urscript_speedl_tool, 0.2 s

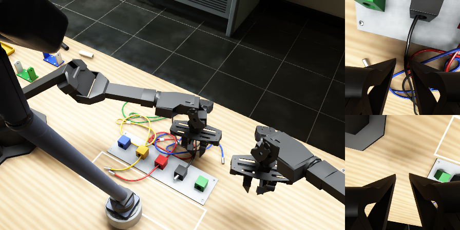R 237 774 424, -1 100 1, -98 -1 18, 23. L 105 864 598, 13 99 -6, -92 14 37, 23. Camera 893, 3 75 66, 100 -3 0

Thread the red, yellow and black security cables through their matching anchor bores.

speedl(in_tool([0.000, 0.000, 0.000, 0.00, 0.00, 0.00]), a=5) # right
rq_move(166) # right
speedl(in_tool([0.001, 0.003, 0.023, 0.00, 0.01, -0.01]), a=5) # left
rq_move(167) # left
